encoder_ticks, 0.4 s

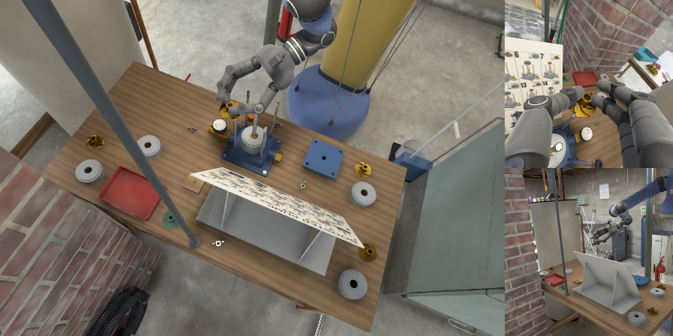R joints 66 16 -71 81 -86 -87 -125, 1012 -80 300, 79 -40 -47, -26 -91 33, 16, tips 0 -19 176, 15 23 178, -15 14 178. Torso joints 881. Base. Camera 1378 186 900, -37 -19 -91, -55 83 6
2797,2231,1245,2968,1070,1057,630,16,0,-19,176,15,23,178,-15,14,178,881,0,0,2048

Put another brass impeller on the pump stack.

2691,2195,1393,2978,1110,905,497,1,0,-13,174,15,23,178,-15,3,174,880,0,0,2048
